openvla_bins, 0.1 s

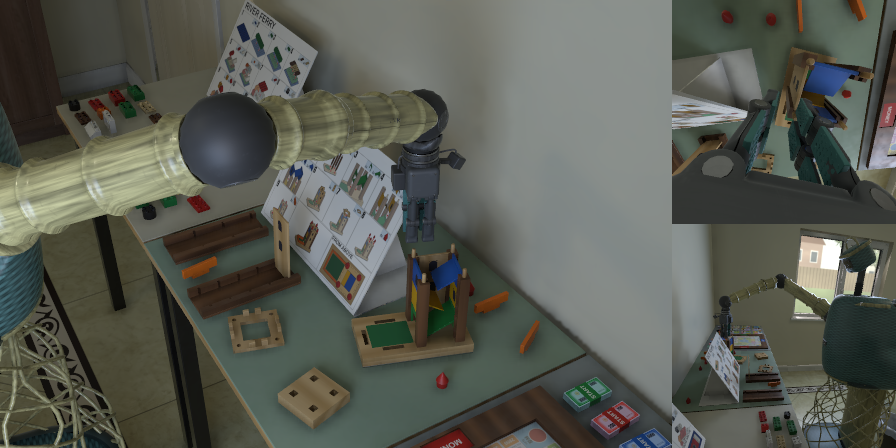R 150 6 1554, 3 81 58, 10 58 -81, 24. Base. Camera 1140, -2 -81 -58

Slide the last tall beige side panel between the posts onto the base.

110 121 135 129 143 138 55 128 128 128
